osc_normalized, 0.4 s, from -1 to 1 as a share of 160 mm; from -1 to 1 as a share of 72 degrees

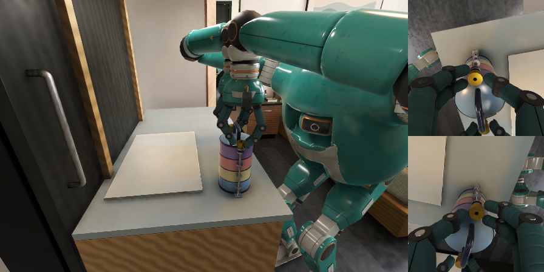R 392 -61 866, 1 0 -100, -100 6 -1, 20, tips 0 -20 145, 12 19 147, -12 16 146. L 433 43 868, 0 1 -100, 84 -54 0, 20, tips 0 19 145, 12 -16 146, -12 -19 147. Base. Camera 694 406 1077, -37 -83 -41, -91 42 -2

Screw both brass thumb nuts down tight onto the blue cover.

[-0.006, 0.004, -0.004, -0.003, 0.002, 0.410, 0.81, 0.000, 0.031, 0.003, 0.000, -0.031, 0.001, 0.000, -0.026, 0.006, -0.003, 0.007, -0.002, -0.003, -0.003, 0.414, 0.80, 0.000, -0.023, 0.007, 0.000, 0.016, 0.007, 0.000, 0.030, 0.000, 0.000, 0.000, 0.000]
